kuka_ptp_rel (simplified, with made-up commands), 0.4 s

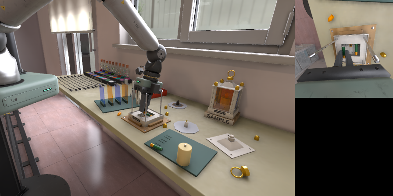R joints -8 53 21 87 -29 57 -106, 555 171 796, -13 -20 -97, 52 82 -24, 8. Torso joints 498. Base. Camera 715 -400 1052, -23 91 -33, 96 26 5

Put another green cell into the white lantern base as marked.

PTP_REL {A1 -0.11, A2 0.22, A3 -0.06, A4 0.06, A5 -0.09, A6 -0.26, A7 0.17}
GRIP(0.0)
